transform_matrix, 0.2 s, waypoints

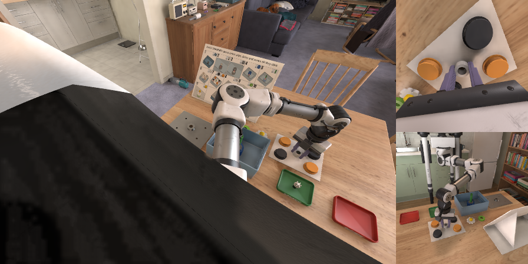R 776 -90 18, 0 0 -100, -30 -95 0, 29. Base. Camera 229 47 589, 49 39 -78, 62 -78 0
matrix: 0.953 -0.304 0.004 0.776 -0.304 -0.953 0.003 -0.090 0.003 -0.004 -1.000 0.018; gripper: 0.029
base: 0.000 0.000 0.000

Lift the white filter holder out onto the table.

matrix: 0.953 -0.304 0.004 0.776 -0.304 -0.953 0.003 -0.090 0.003 -0.004 -1.000 0.016; gripper: 0.050
